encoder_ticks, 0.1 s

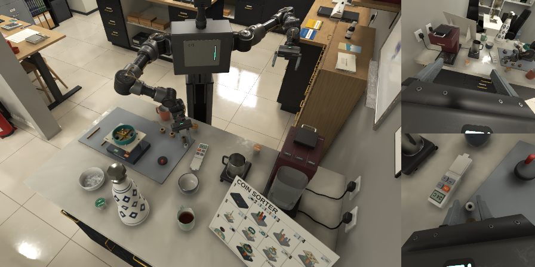R joints 89 28 -113 116 -46 -51 -34, 575 -124 50, 67 20 -71, 29 -96 0, 38. L joints 80 128 -62 144 -24 16 -80, 338 432 361, 84 -41 -36, -46 -88 -8, 110. Torso joints 808. Base. Camera 1453 -108 1090, -67 5 -74, 8 100 0
3060,2370,764,3370,1528,1463,1661,38,2959,3504,1338,3687,1770,2225,1143,110,808,0,0,2048

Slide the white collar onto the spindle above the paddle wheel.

3034,2374,757,3356,1572,1449,1615,38,2959,3505,1338,3687,1770,2225,1143,110,808,0,0,2048
